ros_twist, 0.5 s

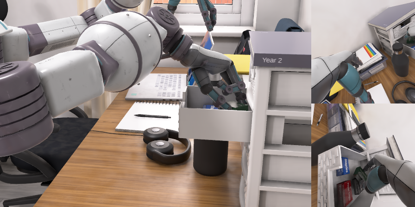R 859 2 267, 43 -37 -82, 76 64 11, 8, tips 22 52 150, 31 108 157, 8 54 93. L 729 382 397, 0 0 -100, -100 0 0, 119, tips 22 14 152, 30 -130 154, 6 -130 154. Camera 827 -915 607, -15 93 -35, 99 15 -1

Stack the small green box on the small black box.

right_twist: {linear: {x: 0.017, y: -0.054, z: -0.016}, angular: {x: -0.10, y: -0.08, z: 0.12}}
right_gripper: {position: 0.000}
right_thumb: {thumb_x: 0.000, thumb_y: 0.000, thumb_z: 0.000}
right_index: {index_x: 0.000, index_y: 0.000, index_z: 0.000}
right_middle: {middle_x: 0.000, middle_y: 0.000, middle_z: 0.000}
left_twist: {linear: {x: 0.000, y: 0.000, z: 0.000}, angular: {x: 0.00, y: 0.00, z: 0.00}}
left_gripper: {position: 0.119}
left_thumb: {thumb_x: 0.000, thumb_y: 0.000, thumb_z: 0.000}
left_index: {index_x: 0.000, index_y: 0.000, index_z: 0.000}
left_middle: {middle_x: 0.000, middle_y: 0.000, middle_z: 0.000}
